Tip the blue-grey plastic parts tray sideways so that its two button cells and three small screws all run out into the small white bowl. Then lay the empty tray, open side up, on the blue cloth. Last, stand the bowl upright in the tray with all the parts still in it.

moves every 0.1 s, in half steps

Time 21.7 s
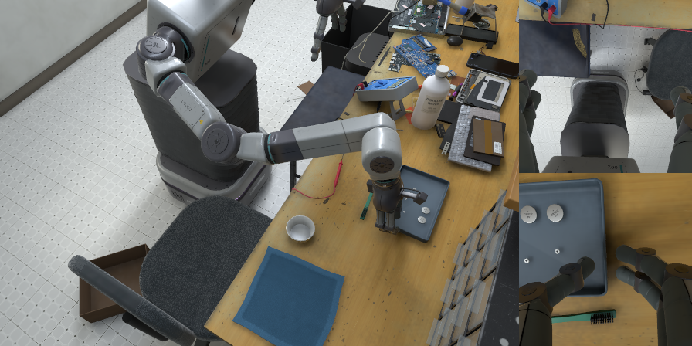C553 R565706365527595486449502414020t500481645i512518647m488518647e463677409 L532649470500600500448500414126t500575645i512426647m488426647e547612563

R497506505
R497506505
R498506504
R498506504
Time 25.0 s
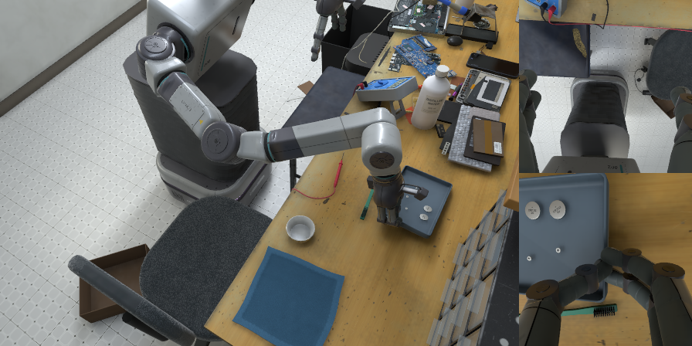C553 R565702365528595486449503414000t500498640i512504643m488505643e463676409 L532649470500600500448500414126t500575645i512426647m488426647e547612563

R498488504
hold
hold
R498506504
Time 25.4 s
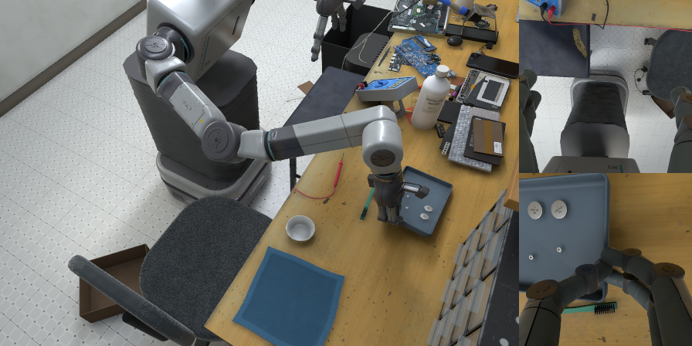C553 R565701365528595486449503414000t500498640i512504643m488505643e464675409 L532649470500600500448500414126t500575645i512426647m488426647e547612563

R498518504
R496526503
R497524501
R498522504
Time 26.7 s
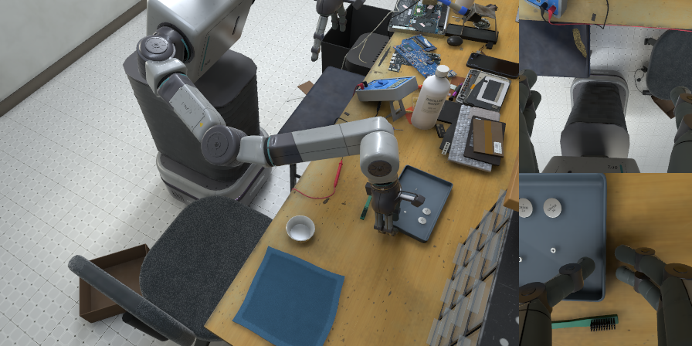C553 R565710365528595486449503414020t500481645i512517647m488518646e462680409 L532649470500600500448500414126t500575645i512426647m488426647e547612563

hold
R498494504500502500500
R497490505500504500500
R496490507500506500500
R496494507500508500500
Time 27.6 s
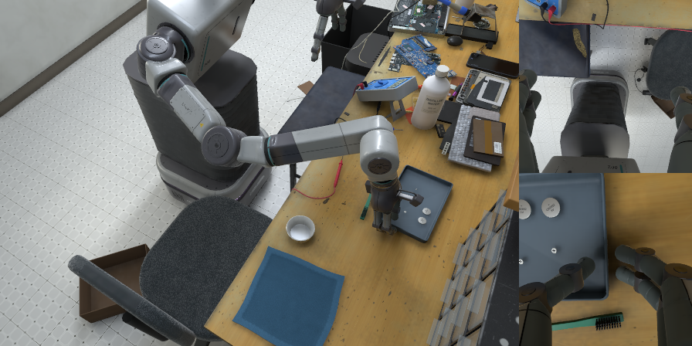C553 R565710366527595485444503417019t500481645i512517647m488517646e462680410 L532649470500600500448500414126t500575645i512426647m488426647e547612563

R498508504t500501500i500498500m500498500
R498508504t500505499i500495499m500496499
R498508504t500513495i500489496m500490496
R498496504t500501500i500499500m500499500
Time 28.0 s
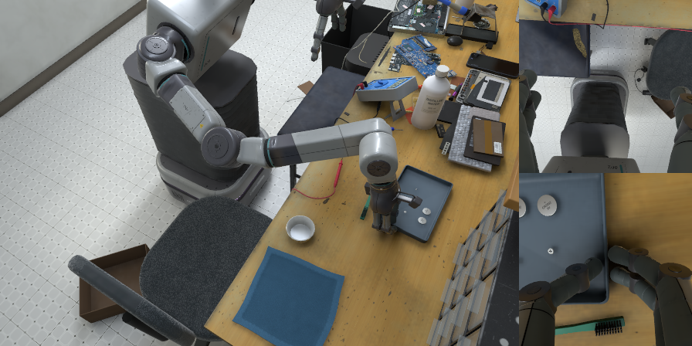C553 R565712366527595485444503417002t500491642i512509644m488510644e462682410 L532649470500600500448500414126t500575645i512426647m488426647e547612563

Rt500495502i500505501m500504502
Rt500491504i500507502m500507503
Rt500495502m500504501
Ri500502501m500503501
Rm500501501
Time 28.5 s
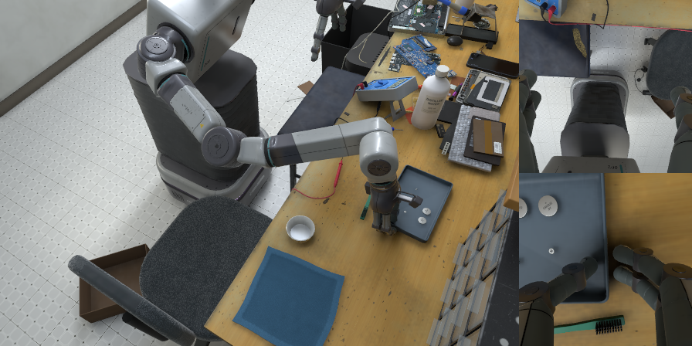C553 R565712366527595485444503417016t500483645i512516647m488515646e462681410 L532649470500600500448500414126t500575645i512426647m488426647e547612563

Rt500500501i500499500
Rt500505500i500495500m500496500
R499500502i500495500m500495500
Rt500506500i500495500m500495500
Rt500505500i500495500m500495500
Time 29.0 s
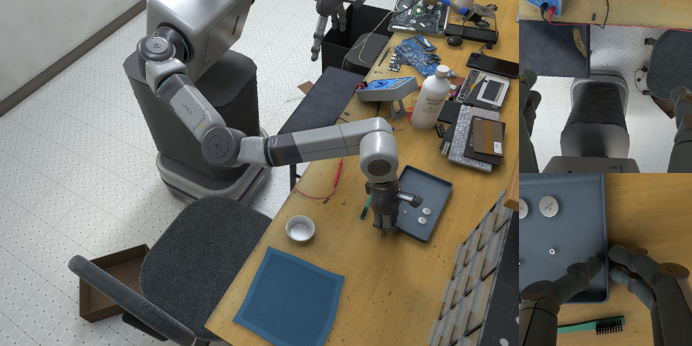C553 R565711366527595485444503417006t500488646i512511647m488511647e462681410 L532649470500600500448500414126t500575645i512426647m488426647e547612563

Rt500505500i500495500m500495500
Rt500506500i500499500m500497500
Rt500510495i500491496m500492496
Rt500525484i500479489m500479489
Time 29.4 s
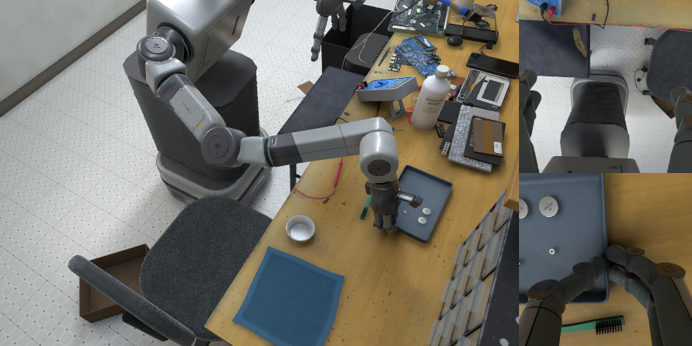C553 R565712366527595485444503417000t500493645i512508647m488508646e462681410 L532649470500600500448500414126t500575645i512426647m488426647e547612563

R496496503t500536471i500469480m500469480
R496488503t500536470i500468479m500468479
R498478504t500533474i500470482m500470482
R498468504t500529480i500474486m500474486
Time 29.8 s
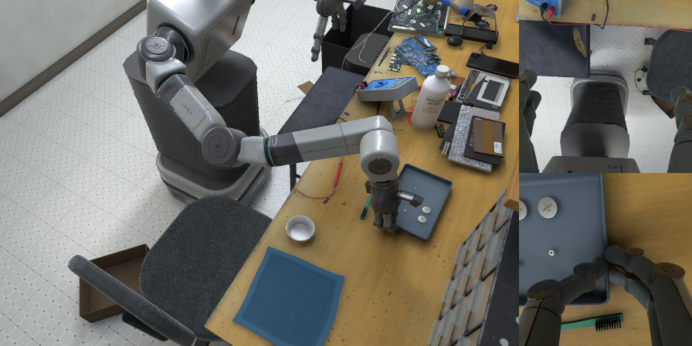C553 R565709366527595485444503417000t500494644i512507646m488508646e462681410 L532649470500600500448500414126t500575645i512426647m488426647e547612563

R498462504t500526483i500477488m500476488
R498460504t500529480i500474486m500474486
R498464504t500532476i500471483m500471483
R498472504t500535472i500468480m500468480
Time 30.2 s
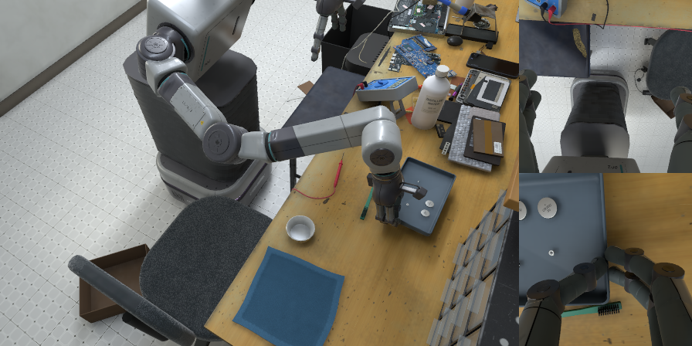C553 R565703366527595485444503417000t500494644i512507646m488508646e464678410 L532649470500600500448500414126t500575645i512426647m488426647e547612563

R498484504
hold
hold
R495490502499496502500
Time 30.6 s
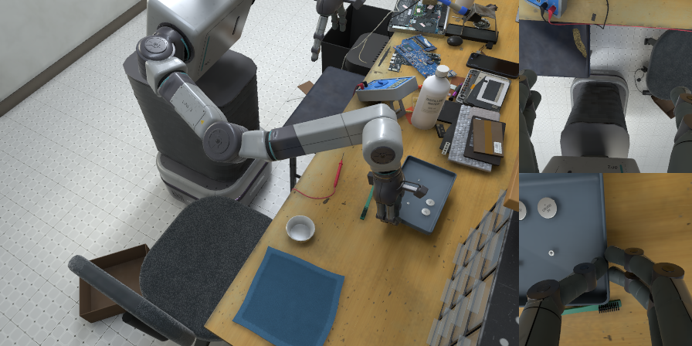C553 R565702366527595485444502417000t500494644i512507646m488508646e464677410 L532649470500600500448500414126t500575645i512426647m488426647e547612563

R489484499499490506500
R485478495497486510500
R482474496496482513500
R478468491494478517500
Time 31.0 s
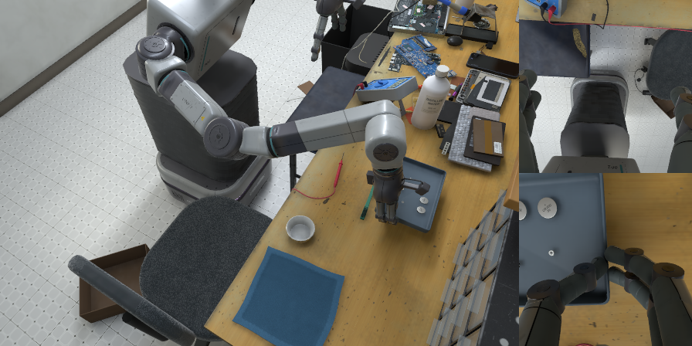C553 R562698364520597485454496411000t500494644i512507646m488508646e465673410 L532649470500600500448500414126t500575645i512426647m488426647e547612563

R474462489493474519500
R471458486492472521500
R471458486490470520500
R472456484488470519500
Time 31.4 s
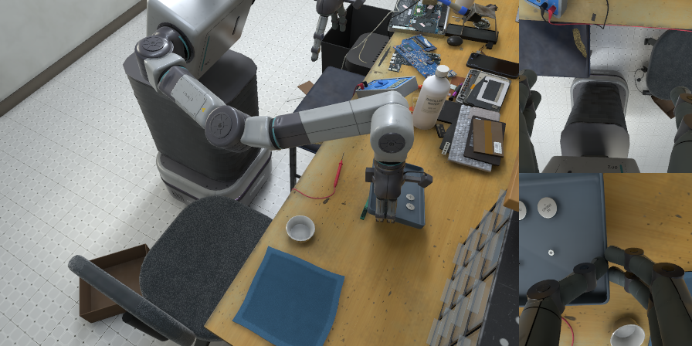C553 R557691361511598483472486405000t500494644i512507646m488508646e467665410 L532649470500600500448500414126t500575645i512426647m488426647e547612563

R472456484488470519500
R475454483487470518500
R477452484484470519500
R478454482483470516500
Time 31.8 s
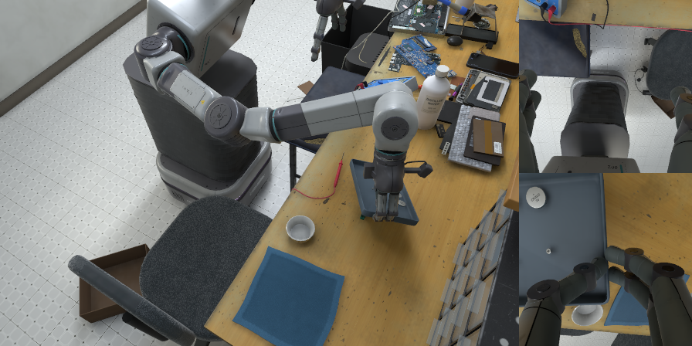C553 R551681356501596473499473404000t500494644i512507646m488508646e468659410 L532649470500600500448500414126t500575645i512426647m488426647e547612563

R480454481484470514500
R480456481484470514500e495476497
R482458482481470515500
R484460483480470512500
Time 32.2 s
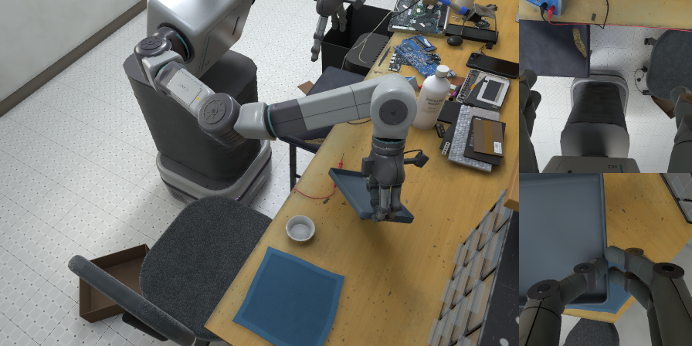C553 R548673351499592462521463409000t500494644i512507646m488508646e465655408 L532649470500600500448500414126t500575645i512426647m488426647e547612563

R485462486481468511500m500468479
R484466487481468511500
R483468489482468509500
R482472491481470506500
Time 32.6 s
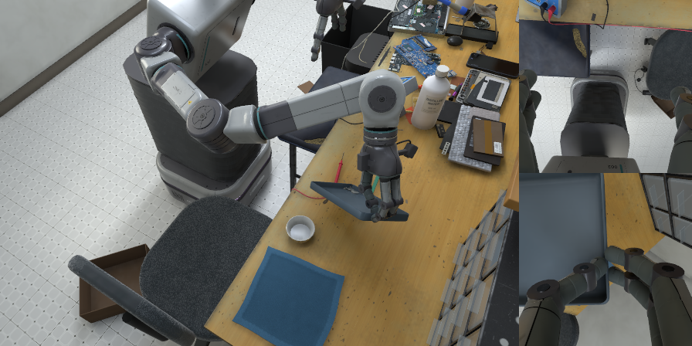C553 R545665347504585448546452425000t500494644i512507646m488507646e459655404 L532649470500600500448500414126t500575645i512426647m488426647e547612563

R481476493481470506500
R479480496481468506500
R480480499479468505500
R479484501480470504500
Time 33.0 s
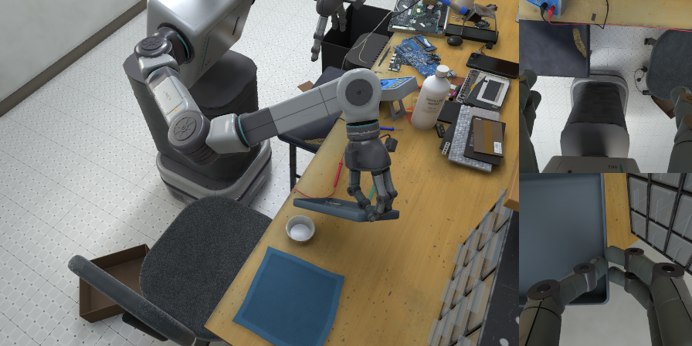C553 R542662346512578439561446443000t500494644i512507646m488507646e449658398 L532649470500600500448500414126t500575645i512426647m488426647e547612563

R479488503481470502500e445510477
R478488504482470500500
R478488504482472500500
R479492505485474499500
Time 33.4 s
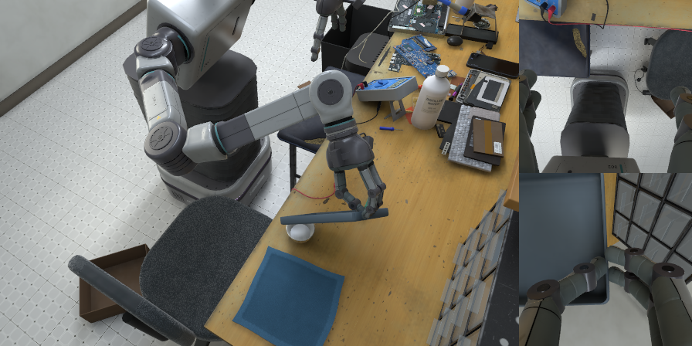C553 R537660346527568432572439468000t500494644i512507646m488507646e435660392 L532649470500600500448500414126t500575645i512426647m488426647e547612563

R481494506485476499500
R481492506487480498500
R483492507489482499500
R487494504492486498500
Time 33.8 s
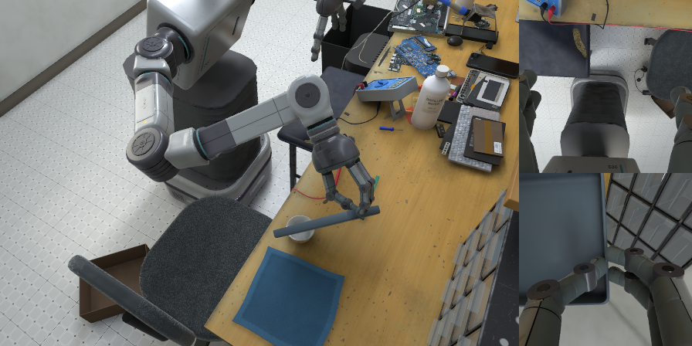C553 R534659346538562431575436484000t500494644i512507646m488507646e425662390 L532649470500600500448500414126t500575645i512426647m488426647e547612563

R491496504494490499500
R496496504
R498494504498498499500
R498496504
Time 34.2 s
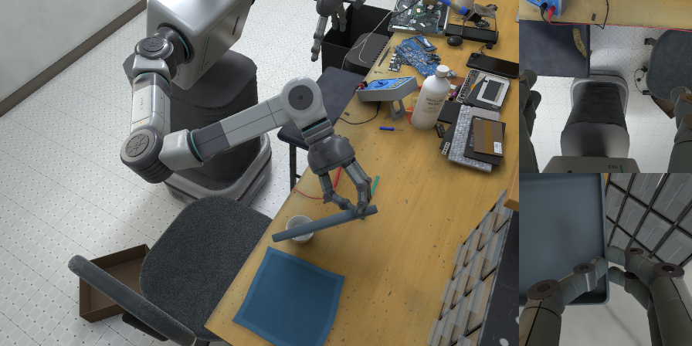C553 R533659346541560431575435488000t500494644i512507646m488507646e421663390 L532649470500600500448500414126t500575645i512426647m488426647e547612563

hold
R497496505
R498494513496498500500
R496494521490498497500
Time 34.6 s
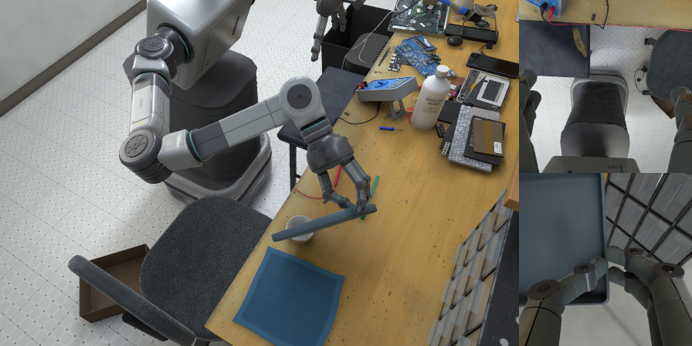C553 R533659348542558430575435490000t500494644i512507646m488507646e420663390 L532649470500600500448500414126t500575645i512426647m488426647e547612563

R493494532485496495500
R488496546479496492500
R486498560474496489500
R483502565470496489500
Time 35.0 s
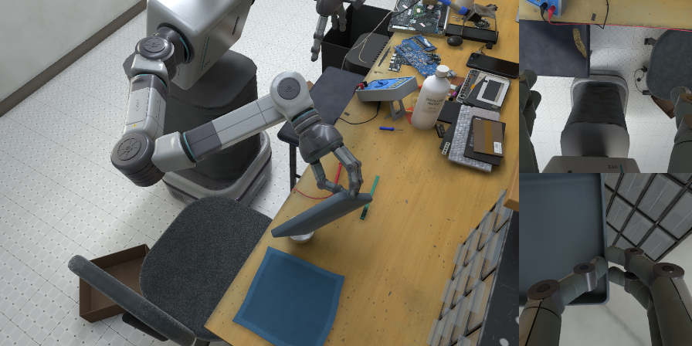C553 R531659357547543423570429503000t500494644i512507646m488507646e415665390 L532649470500600500448500414126t500575645i512426647m488426647e547612563

R482504567468494488500
R481504560471494490500e468510502
R482506554475494492500
R484502546478494491500
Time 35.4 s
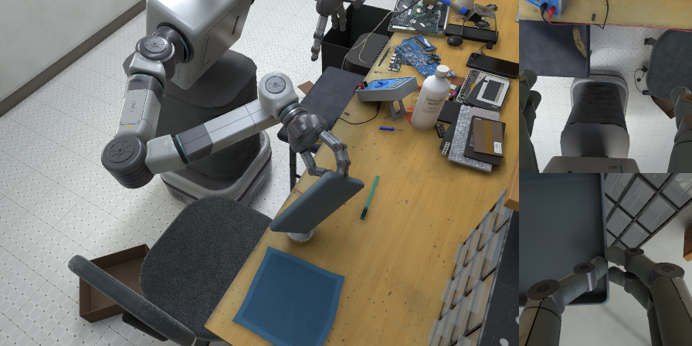C553 R527660369553524419565427521000t500494644i512507646m488507646e407668390 L532649470500600500448500414126t500575645i512426647m488426647e547612563

R487502540479494492500
R487502538479494494500
R487500536480496495500
R485502535481496493500
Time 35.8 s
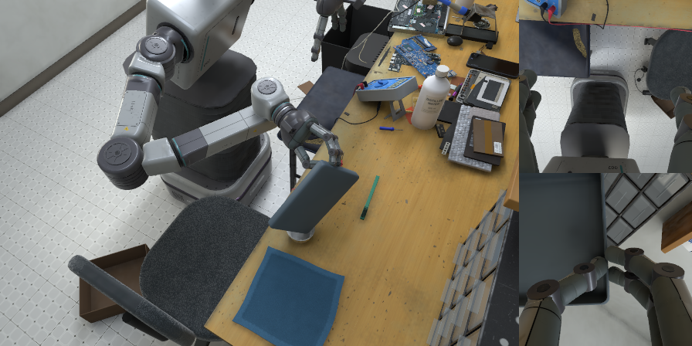C553 R525661376557511418561427532000t500494644i512507646m488507646e404670391 L532649470500600500448500414126t500575645i512426647m488426647e547612563

R484502537481494493500
R484506537481494493500
R482506536479496492500
R481508538478494491500
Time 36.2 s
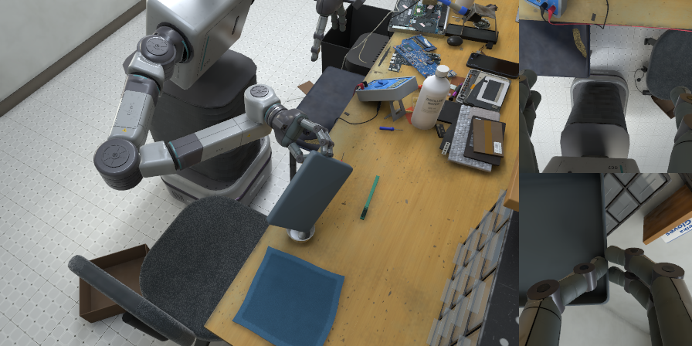C553 R522662383560497420555429544000t500494644i512507646m488507646e400672391 L532649470500600500448500414126t500575645i512426647m488426647e547612563

R478510543474494489500
R474508547471494487500
R471512548469492487500
R471512548469492487500
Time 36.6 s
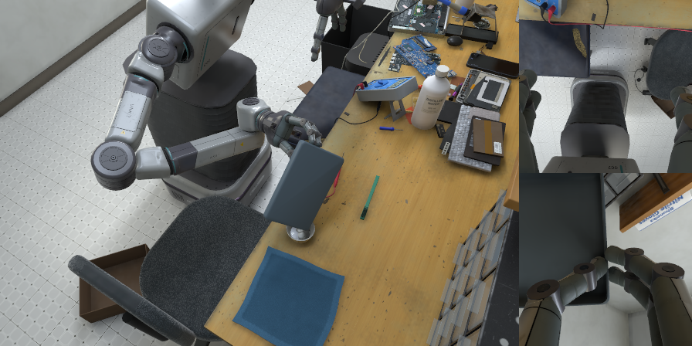C553 R516665392563476426546435561000t500494644i512507646m488507646e396674392 L532649470500600500448500414126t500575645i512426647m488426647e547612563

R471514544469492487500
R472516542471492486500e495504502
R475516537475492487500
R479512528479494489500
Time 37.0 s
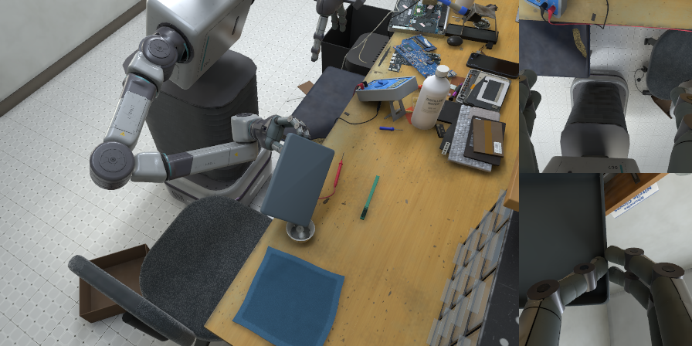C553 R510669402563454438536446576000t500494644i512507646m488507646e393675393 L532649470500600500448500414126t500575645i512426647m488426647e547612563

R486510520484496492500t500534473i500468479m500467478
R491506513489498495500t500531477i500470482m500470481
R494502508t500527482i500474485m500473484
Rt500528481i500473484
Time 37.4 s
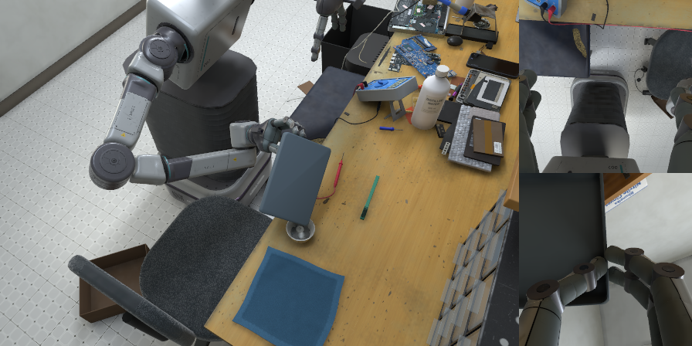C553 R508670404563448442533450580000t500494644i512507646m488507646e393676393 L532649470500600500448500414126t500575645i512426647m488426647e547612563

R499496502498500499500t500527483i500475486m500474485
Rt500525485i500476487m500476486
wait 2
Rt500527482i500474485m500474485
Rt500525484i500476486m500476486
R501494503
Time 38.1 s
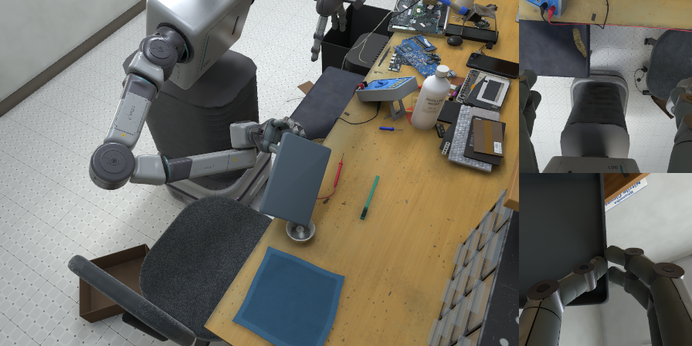C553 R508670404562448442532450580000t500494644i512507646m488507646e393676393 L532649470500600500448500414126t500575645i512426647m488426647e547612563

hold
hold
hold
R495492493503498504500t500529481i500473484m500473484
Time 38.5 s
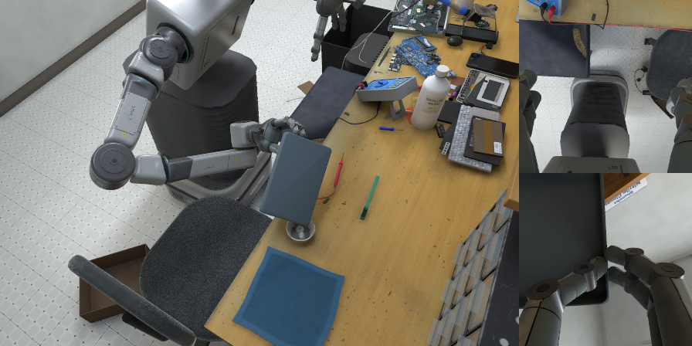C553 R509670403563448442532450580000t500494644i512507646m488507646e393676393 L532649470500600500448500414126t500575645i512426647m488426647e547612563

R490486484504496509500t500532477i500470481m500470481
R486480475506494514500t500535473i500467479m500467478
R481478466511492519500
R478474455513488522500
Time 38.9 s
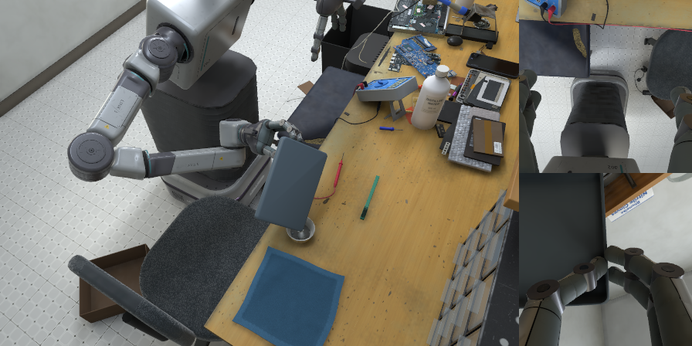C553 R506667397571459442534448578000t500494644i512507646m488507646e382668395 L532649470500600500448500414126t500575645i512426647m488426647e547612563

R475468447513486527500
R471468441512484530500
R468468435510482534500
R467472432509480536500
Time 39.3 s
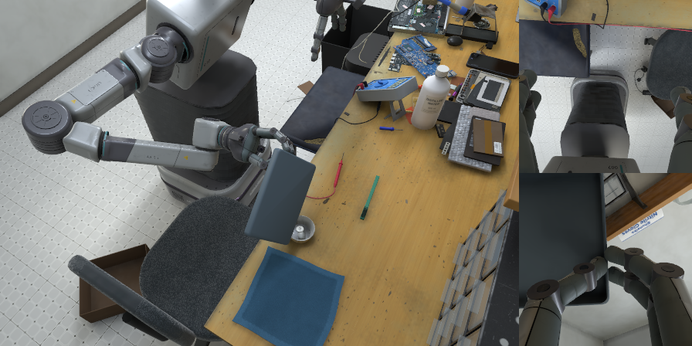C553 R500662383584482449537450578000t500494644i512507646m488507646e361652406 L532649470500600500448500414126t500575645i512426647m488426647e547612563

R469474433508480538500e435462559
R470480436507480539500e454482546
R471484438504478540500
R471492436502478541500
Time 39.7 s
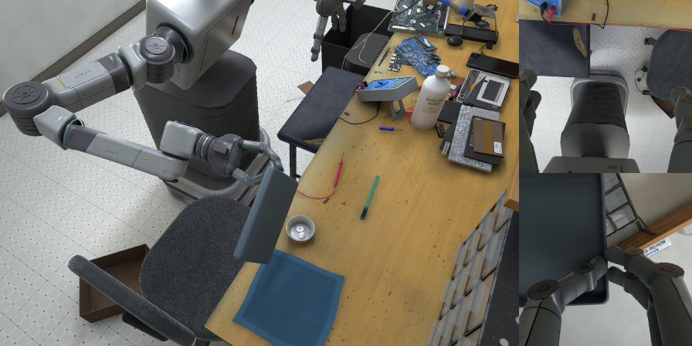C553 R495659371591505460538455581000t500494644i512507646m488507646e350647417 L532649470500600500448500414126t500575645i512426647m488426647e547612563

R473494437498476544500
R474502445497474546500
R476506450495472545500
R480512454493472546500
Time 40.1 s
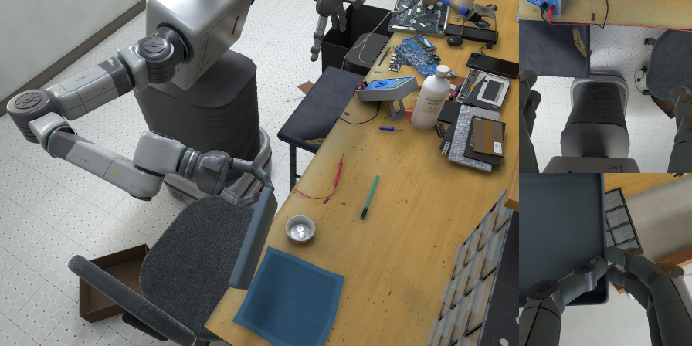C553 R489661357590537478533471590000t500494644i512507646m488507646e352650415 L532649470500600500448500414126t500575645i512426647m488426647e547612563

R484514461491472545500
R485518468489472544500
R486518470487470543500
R488520474486470542500
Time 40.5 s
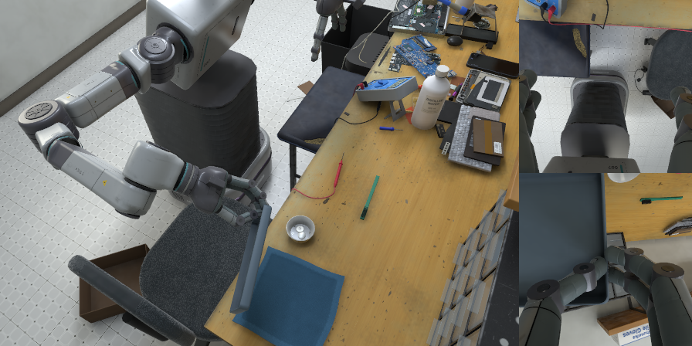C553 R486666350578562492520487597000t500494644i512507646m488507646e362652406 L532649470500600500448500414126t500575645i512426647m488426647e547612563

R491522478485470539500
R494522481483468538500
R495522484483466538500
R496524487481466538500
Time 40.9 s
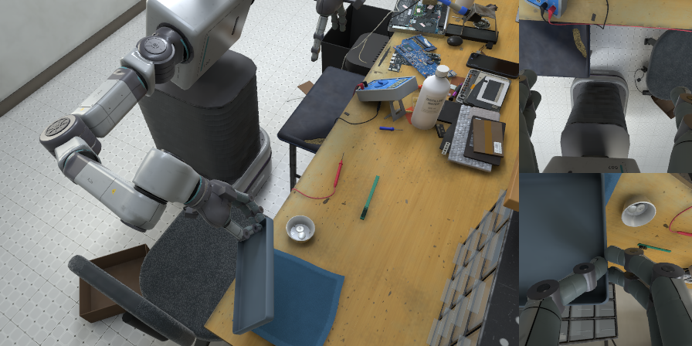C553 R484672345559581500498501600000t500494644i512507646m488507646e375656398 L532649470500600500448500414126t500575645i512426647m488426647e547612563

R495524488480466535500
R496526491480466535500
R497526492480464535500
R499528493478464534500
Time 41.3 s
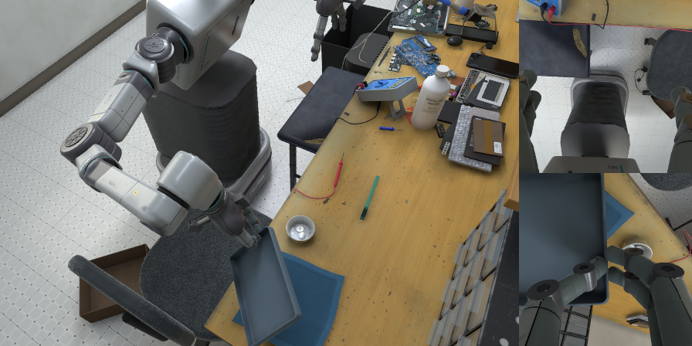C553 R483679343537593501470511595000t500494644i512507646m488507646e388659393 L532649470500600500448500414126t500575645i512426647m488426647e547612563

R499528493479464532500e548500488
R498528495478464529500
R497528496478462531500
R497532496478462531500
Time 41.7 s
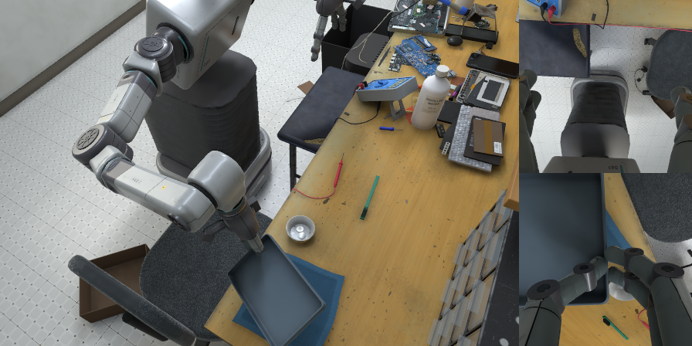C553 R482686341516598493443515581000t500494644i512507646m488507646e395659391 L532649470500600500448500414126t500575645i512426647m488426647e547612563

R501534498478462529500
R498536499478462529500t500530479i500471482m500471482
R500536500479462528500t500526484i500474485m500474485
R498538499478462527500t500524485i500476486m500476486
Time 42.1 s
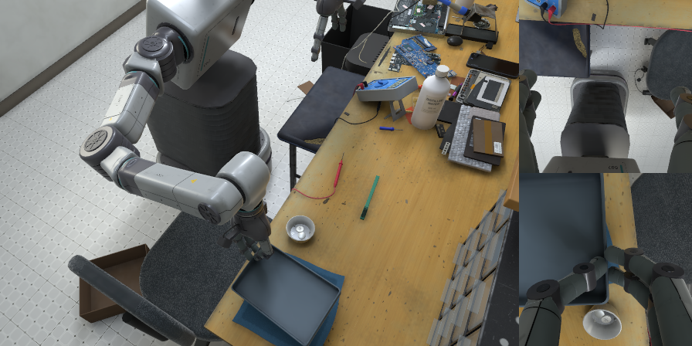C553 R482693340500598482423512563000t500494644i512507646m488507646e399659390 L532649470500600500448500414126t500575645i512426647m488426647e547612563

R499540502481466524500
R499546502484472519500t500527483i500474485m500474485
R499548502488480514500t500525484i500476486m500476486
R497544501
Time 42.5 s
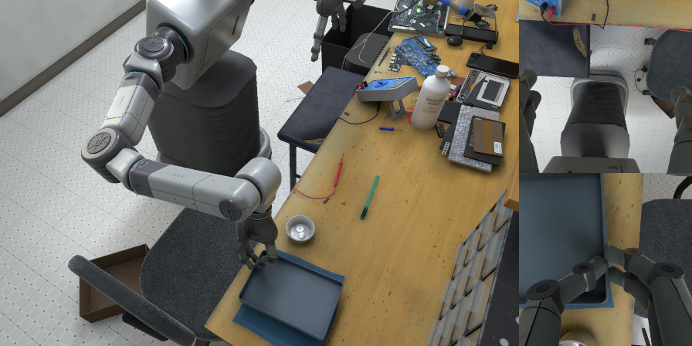C553 R482704339491595470411505544000t500493644i512507646m488507646e399661390 L532649470500600500448500414126t500575645i512426647m488426647e547612563

R499536502
R499526502498500499500
R499518502t500520489i500482490m500481490
Rt500507497i500494497m500493497
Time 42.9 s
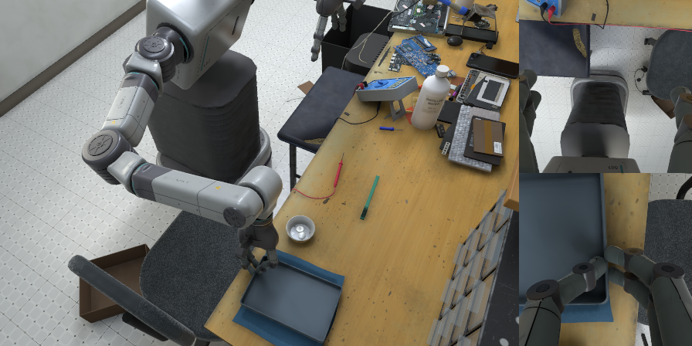C553 R482711339490595469410505543000t500493644i512507646m488507646e399663390 L532649470500600500448500414126t500575645i512426647m488426647e547612563

Rt500499500i500501500m500501500
R499500502t500499500i500501500m500501500
R499500502t500499500i500501500m500501500
Rt500498500i500502500m500502500
Rt500493500i500505500m500505500
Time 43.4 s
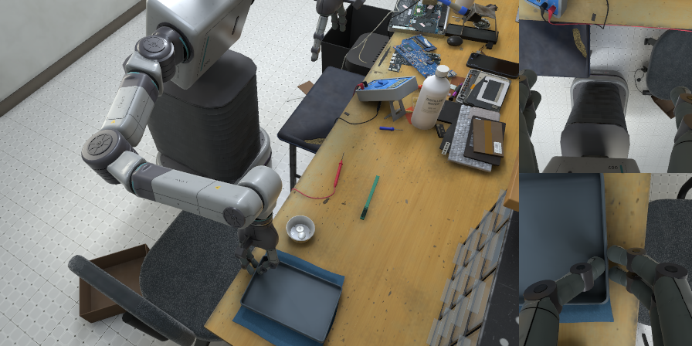C553 R482711339491595469410505543002t500491644i512510646m488510646e399663390 L532649470500600500448500414126t500575645i512426647m488426647e547612563

Rt500491501i500506500m500506500
Rt500490501m500504500
Rt500491501
Rt500493501
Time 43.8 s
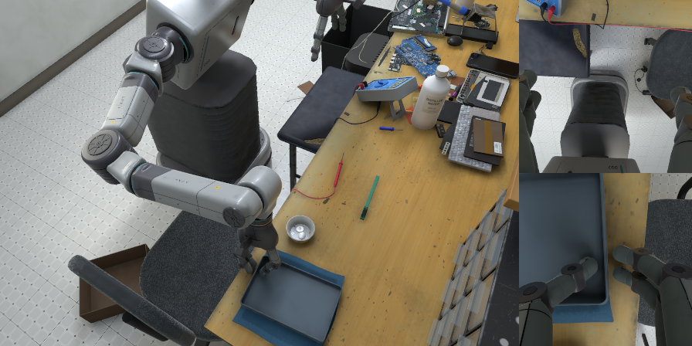C553 R481711339491595469410505543016t500483644i512515646m488515646e399663391 L532649470500600500448500414126t500575645i512426647m488426647e547612563

Rt500495502
hold
hold
R500484504t500489501i500508500m500508500
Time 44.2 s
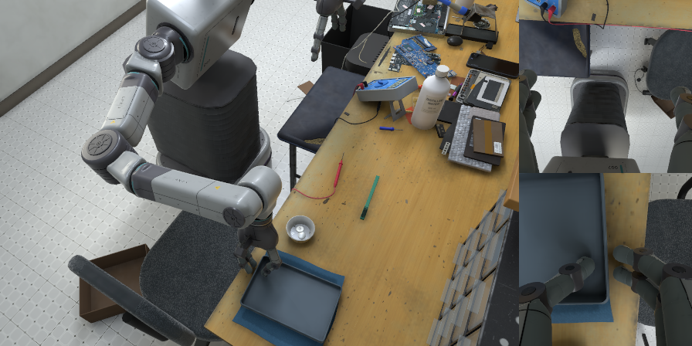C553 R481711339491595469410505543018t500480645i512516646m488515646e398663390 L532649470500600500448500414126t500575645i512426647m488426647e547612563

R505470507t500482500i500513500m500514500
R514462516499498502500t500476499i500517500m500518500
R521460524499496502500t500484499i500518500m500519500
R529464530499494502500t500488500i500519500m500519500
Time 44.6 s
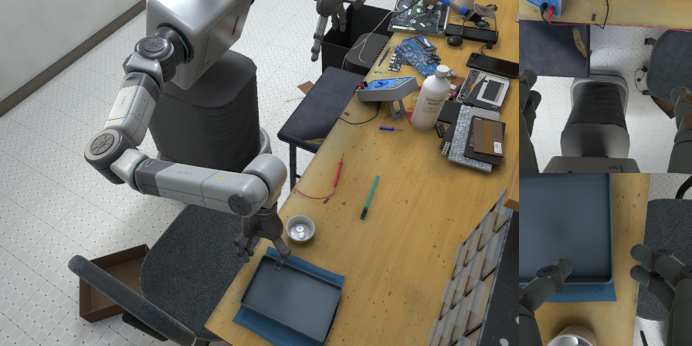C553 R485704342491594469409505541061t500457645i512535647m488535647e401662390 L532649470500600500448500414126t500575645i512426647m488426647e547612563

R534470535496494503500t500489500i500519500m500518500
R538478537496494503500t500492500
R538482539496494503500m500507500e538494496
R537486539498496504500
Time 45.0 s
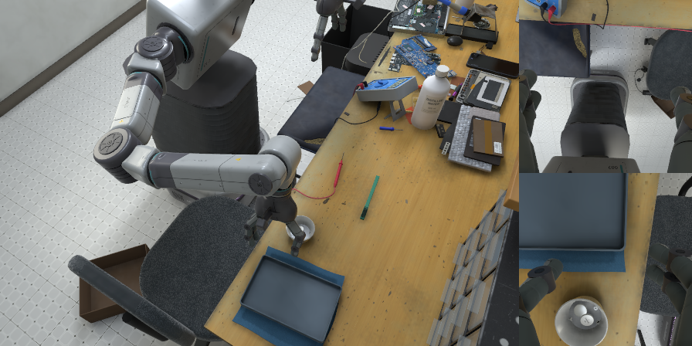C553 R492700348490594466407504538085t500448645i512550647m488550647e407661389 L532649470500600500448500414126t500575645i512426647m488426647e547612563

R538488539498496504500
R538492539499494502500
R538492541497494501500
R536494540496496503500
